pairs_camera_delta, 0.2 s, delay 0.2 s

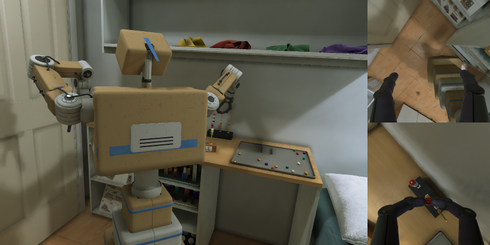R 260 -60 1712, -23 79 56, 89 -6 45, 9, tips 0 -14 129, 0 12 130. L -514 31 1302, -5 97 25, 91 -5 41, 126, tips 0 75 146, 0 -74 147. Base. Camera 521, 5 -97 -25

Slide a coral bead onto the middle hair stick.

R: position x=-1 y=+24 z=+5 rotation rx=+0.1 ry=+0.1 rz=+0.0 grip=-9 thumb thumb_x=+0 thumb_y=+4 thumb_z=-2 index index_x=+0 index_y=-8 index_z=-4 | L: position x=+0 y=+0 z=+0 | base forward=+0 left=+0 turn_left=+0.0
